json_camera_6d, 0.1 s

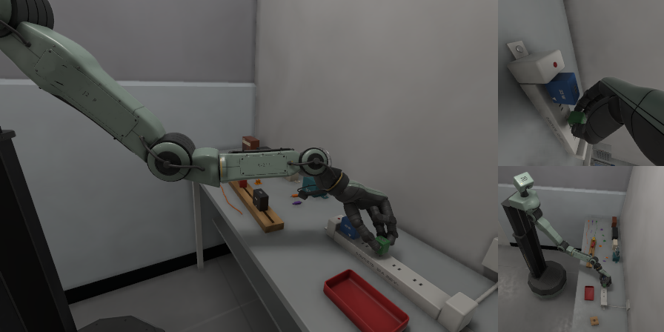R 330 188 590, 30 90 -33, 90 -15 42, 22, tips 18 34 149, 31 75 150, 7 75 150, -13 52 67. Base. Camera 1287, 3 -93 -36
{"arm": {"position": [0.330, 0.188, 0.590], "rotation": [-0.327, 0.422, 0.846, 0.896, -0.145, 0.419], "gripper": 0.022, "thumb": [0.018, 0.034, 0.149], "index": [0.031, 0.075, 0.150], "middle": [0.007, 0.075, 0.150], "ring": [-0.013, 0.052, 0.067]}, "base": [0.000, 0.000, 0.000]}

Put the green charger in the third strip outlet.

{"arm": {"position": [0.329, 0.191, 0.591], "rotation": [-0.329, 0.420, 0.846, 0.896, -0.142, 0.420], "gripper": 0.007, "thumb": [0.022, 0.061, 0.140], "index": [0.028, 0.062, 0.145], "middle": [0.007, 0.062, 0.144], "ring": [-0.013, 0.052, 0.067]}, "base": [0.000, 0.000, 0.000]}
